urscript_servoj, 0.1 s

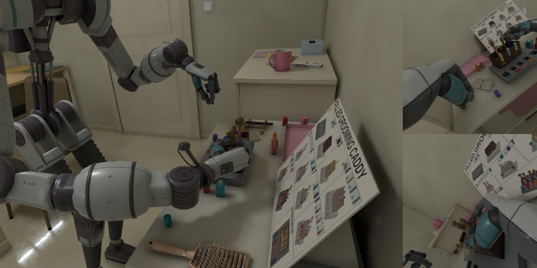R joints 37 31 -34 83 132 -39 -7, 694 -46 128, -17 98 -1, 98 17 -2, 1, tips 24 42 134, 27 72 135, 9 56 79. L joints 8 36 -4 136 22 -68 20, 532 249 153, 22 -4 -97, -96 17 -23, 0, tips 21 -49 153, 25 -65 155, 9 -54 86. Torso joints 517. Base. Camera 864 -794 528, -31 84 -44, 95 31 -7
servoj([0.6492, 0.5469, -0.5931, 1.4436, 2.3051, -0.6812, -0.1254]) # right
rq_move(252) # right
set_thumb([0.024, 0.042, 0.134]) # right
set_index([0.027, 0.072, 0.135]) # right
set_middle([0.009, 0.056, 0.079]) # right
servoj([0.1358, 0.6201, -0.0669, 2.3779, 0.3799, -1.1919, 0.3409]) # left
rq_move(255) # left
set_thumb([0.021, -0.049, 0.153]) # left
set_index([0.025, -0.065, 0.155]) # left
set_middle([0.009, -0.054, 0.086]) # left
set_torso([0.517])
set_base([0.000, 0.000, 0.0000])

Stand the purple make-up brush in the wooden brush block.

servoj([0.6490, 0.5465, -0.5934, 1.4423, 2.3063, -0.6822, -0.1239]) # right
rq_move(250) # right
set_thumb([0.025, 0.042, 0.134]) # right
set_middle([0.009, 0.055, 0.079]) # right
servoj([0.1368, 0.6202, -0.0668, 2.3780, 0.3802, -1.1925, 0.3410]) # left
set_thumb([0.021, -0.050, 0.151]) # left
set_index([0.026, -0.063, 0.154]) # left
set_base([0.000, 0.000, 0.0002])
